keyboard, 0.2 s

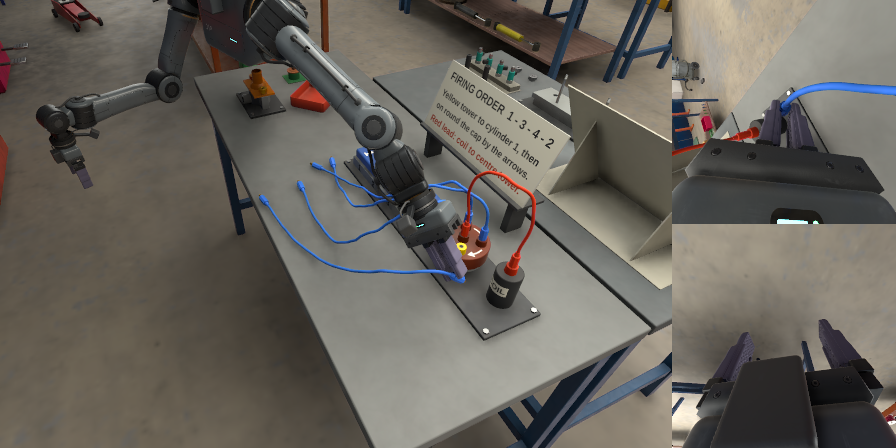R -824 880 1155, 0 100 0, -67 0 74, 94. L 211 617 529, 49 72 -49, -69 67 29, 14. Base. Camera 1553, 0 69 73, 100 0 0

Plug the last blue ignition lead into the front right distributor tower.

L> a2 r4 w11 k8 q14 j5 x14
